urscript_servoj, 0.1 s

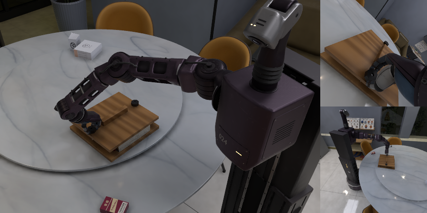R joints 73 64 -122 53 95 -81 153, 313 -564 86, 0 0 -100, -96 -29 0, 26, tips 11 19 104, 20 58 105, 5 58 105, -9 36 47, -18 35 42. Torso joints 759. Base. Camera 625 413 1020, -43 -65 -63, -84 54 2
servoj([1.2803, 1.1234, -2.1229, 0.9277, 1.6579, -1.4198, 2.6789])
rq_move(173)
set_thumb([0.011, 0.019, 0.104])
set_index([0.020, 0.058, 0.105])
set_middle([0.005, 0.058, 0.105])
set_ring([-0.009, 0.036, 0.047])
set_little([-0.018, 0.035, 0.042])
set_torso([0.759])
set_base([0.000, 0.000, 0.0000])

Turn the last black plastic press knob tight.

servoj([1.2787, 1.1241, -2.1234, 0.9227, 1.6558, -1.4155, 2.6739])
rq_move(220)
set_thumb([0.018, 0.047, 0.094])
set_index([0.018, 0.044, 0.101])
set_middle([0.005, 0.046, 0.100])
set_ring([-0.009, 0.036, 0.046])
set_little([-0.018, 0.034, 0.043])
set_base([0.000, 0.000, 0.0004])
